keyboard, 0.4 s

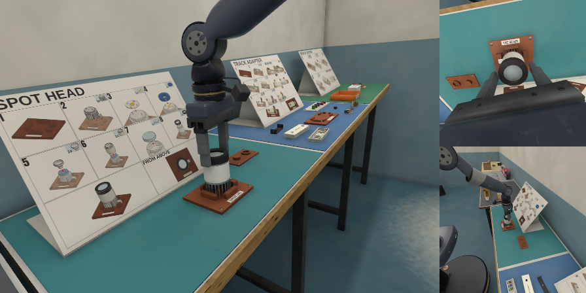R -27 207 515, 0 100 0, -48 0 -87, 69. Base. Camera 308, -3 35 94, 100 8 0

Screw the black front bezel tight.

> q46
